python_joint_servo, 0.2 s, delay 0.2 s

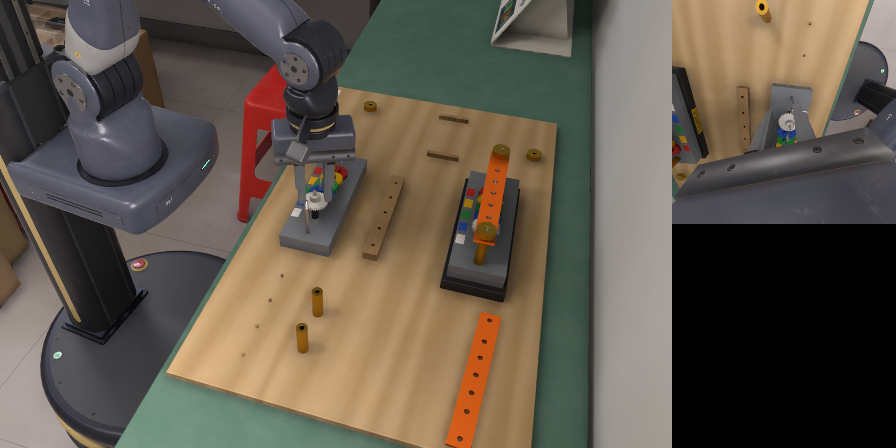R joints 7 27 91 0 62 53, 477 -47 933, 0 0 -100, -87 -50 0, 27. Torso joints 447. Base. Camera 773 -647 1521, -29 66 -70, 92 40 0
arm.servo_j([0.115, 0.466, 1.593, 0.003, 1.083, 0.931])
arm.gripper.move(0.027)
torso.move(0.447)
base.move(0.000, 0.000, 0.000)

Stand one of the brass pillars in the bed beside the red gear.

arm.servo_j([0.272, 0.632, 1.427, 0.000, 1.084, 0.775])
